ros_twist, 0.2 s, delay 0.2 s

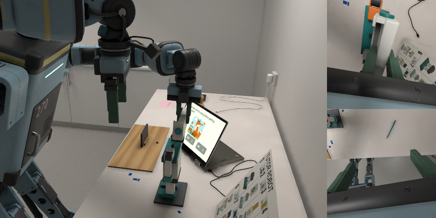R 409 -346 491, 0 0 -100, 0 -100 0, 110. L 576 -20 314, -1 0 -100, 98 -17 -1, 19. Base. Camera 519 -991 757, -1 92 -39, 100 2 1

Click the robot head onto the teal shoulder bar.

right_twist: {linear: {x: 0.000, y: 0.000, z: 0.000}, angular: {x: 0.00, y: 0.00, z: 0.00}}
right_gripper: {position: 0.110}
left_twist: {linear: {x: -0.024, y: 0.004, z: -0.009}, angular: {x: 0.01, y: -0.05, z: 0.00}}
left_gripper: {position: 0.000}
cmd_vel: {linear: {x: 0.000, y: 0.000}, angular: {z: 0.00}}
